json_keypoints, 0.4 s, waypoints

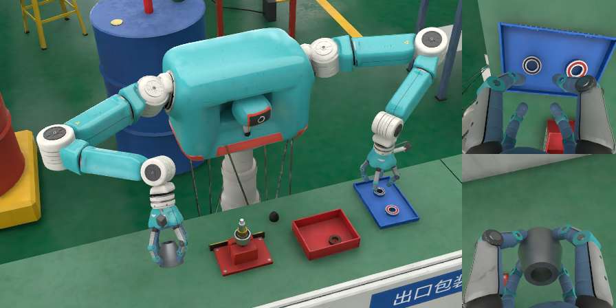R 506 -351 217, 58 -9 -81, -72 -53 -45, 52, tips 0 -30 122, 32 0 122, 0 34 123, -32 0 123. L 321 348 79, 1 0 -100, 68 74 0, 53, tips 0 33 123, 33 0 123, 0 -33 123, -33 0 123. Base. Camera 1435 -474 1304, -73 23 -64, 32 95 -4
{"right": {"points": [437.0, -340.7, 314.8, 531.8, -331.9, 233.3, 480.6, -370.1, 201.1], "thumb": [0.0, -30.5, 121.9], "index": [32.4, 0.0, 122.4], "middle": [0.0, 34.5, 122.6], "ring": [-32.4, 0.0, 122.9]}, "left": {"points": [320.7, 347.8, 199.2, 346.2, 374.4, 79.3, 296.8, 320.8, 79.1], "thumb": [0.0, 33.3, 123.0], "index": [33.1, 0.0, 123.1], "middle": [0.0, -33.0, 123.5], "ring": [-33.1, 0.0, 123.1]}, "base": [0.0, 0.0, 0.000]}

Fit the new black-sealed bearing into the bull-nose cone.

{"right": {"points": [437.3, -342.0, 316.4, 526.4, -336.2, 231.4, 485.4, -366.3, 205.5], "thumb": [0.0, -0.4, 106.8], "index": [-12.6, 4.0, 92.4], "middle": [0.0, -12.4, 92.1], "ring": [12.6, 4.0, 91.9]}, "left": {"points": [310.4, 371.2, 164.7, 335.6, 397.9, 44.9, 286.4, 344.6, 44.6], "thumb": [0.0, 33.0, 123.4], "index": [33.7, 0.0, 123.4], "middle": [0.0, -33.3, 123.6], "ring": [-32.8, 0.0, 123.2]}}
